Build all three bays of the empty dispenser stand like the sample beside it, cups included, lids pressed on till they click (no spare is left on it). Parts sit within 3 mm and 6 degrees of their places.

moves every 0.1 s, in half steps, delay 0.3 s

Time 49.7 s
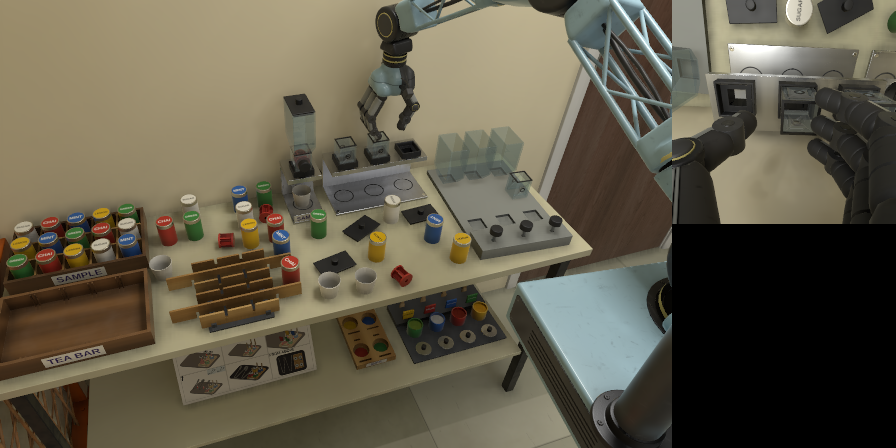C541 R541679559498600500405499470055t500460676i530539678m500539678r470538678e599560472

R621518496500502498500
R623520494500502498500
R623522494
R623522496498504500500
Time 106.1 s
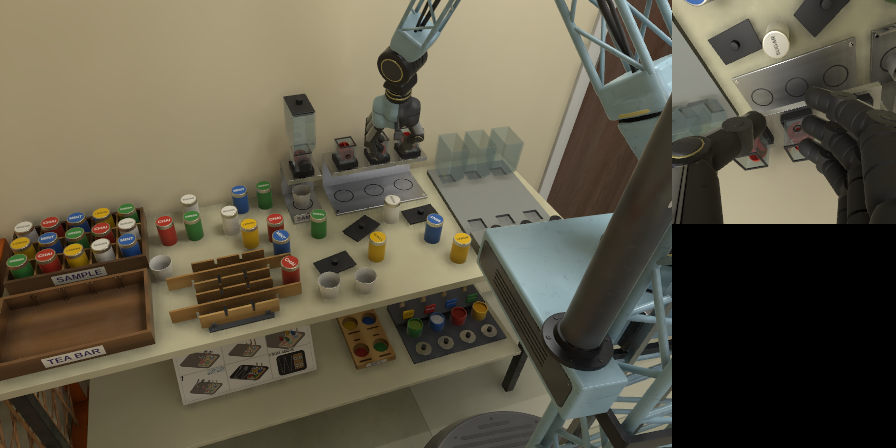C541 R539680535501596529400499507036t500469675i530528678m500529678r470528678e572520455

R500498500500502500500t500492503i500512503m500507502r500512503
Rt500473507i500538505m500526505r500538505
R500500500500500500500t500454505i500570494m500542504r500570494
Rt500450499i500579479m500553498r500579479
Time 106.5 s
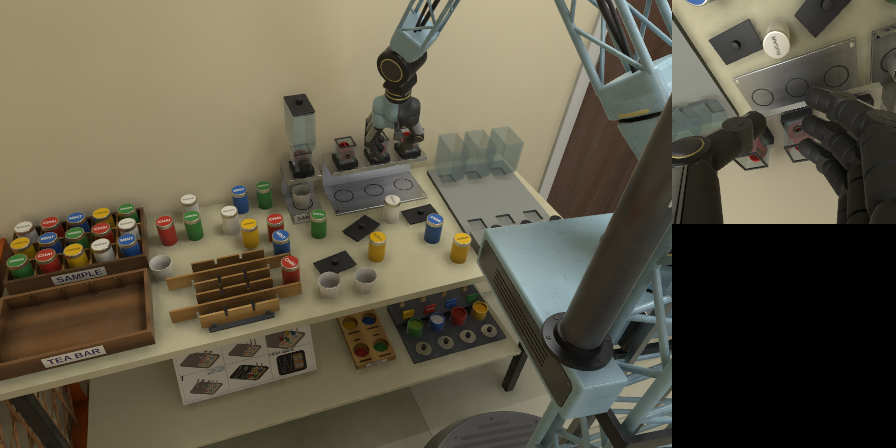C541 R539680535502596529400500507036t500469675i530529678m500529678r470528678e571520455

Rt500459494i500559475m500539495r500559475
Rt500476494
Rt500488496i500512491r500512490
Rt500494498i500506496r500506495
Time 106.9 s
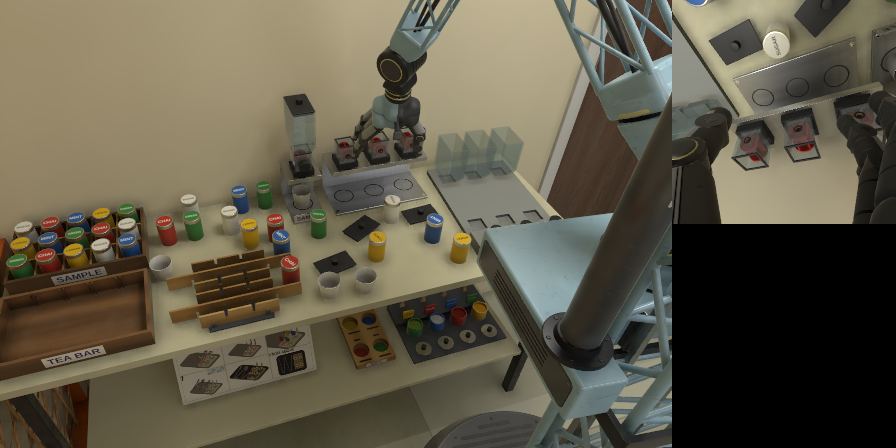C541 R539680535502596529400500508128t500425681i530604672m500577682r470604672e571520455

Rt500498499m500500499
R504500498500502500500t500503500m500496500r500502499
R508502495500504500500t500508500m500492500
R515504491500506500500t500510500m500490500
